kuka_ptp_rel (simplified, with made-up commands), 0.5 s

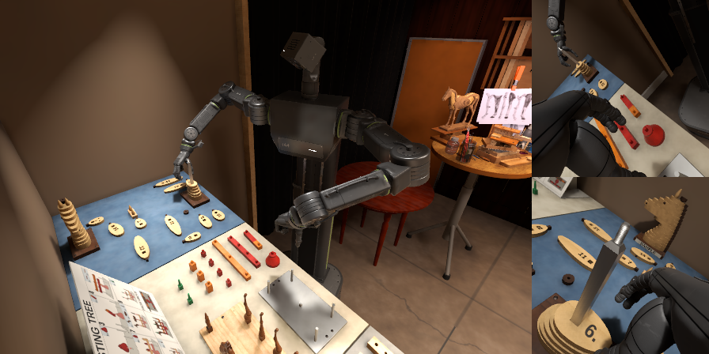R joints 80 125 -115 108 120 -24 -28, 250 -540 123, 5 24 -97, 98 -20 0, 56, tips 13 5 104, 20 73 106, 5 74 105, -8 34 55, -18 33 50. L joints 93 41 -106 89 131 -69 -85, 476 128 202, -1 0 -100, 50 87 0, 55, tips 13 -5 104, 20 -73 105, 5 -73 105, -8 -34 55, -18 -33 50. Torso joints 830. Base. Camera 1060 382 789, -75 -43 -51, -49 87 -2

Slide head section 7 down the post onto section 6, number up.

R: PTP_REL {A1 0.77, A2 0.14, A3 -0.47, A4 -0.55, A5 0.49, A6 -0.53, A7 -0.83}
R: GRIP(56.5)
L: PTP_REL {A1 0.18, A2 -0.16, A3 -0.05, A4 0.40, A5 -0.14, A6 0.26, A7 0.52}
L: GRIP(55.9)
SET_base({forward -13.6, left -49.8, turn_left -0.12})
